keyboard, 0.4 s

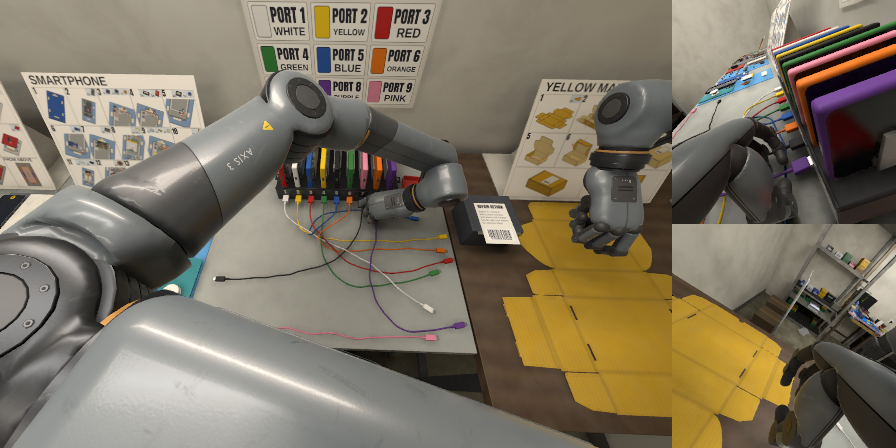R 465 411 234, 9 100 0, -11 1 -99, 13, tips 17 26 108, 26 67 109, 6 44 75, -13 40 67. L 109 567 401, -6 95 30, 99 3 10, 7, tips 17 -30 108, 25 -63 110, 6 -44 74, -13 -40 66. Base. Head 18 58. Camera 577, 0 84 54, 100 0 0

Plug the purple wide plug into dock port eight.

L> x7 thumb 0 -1 0 index -1 6 -1
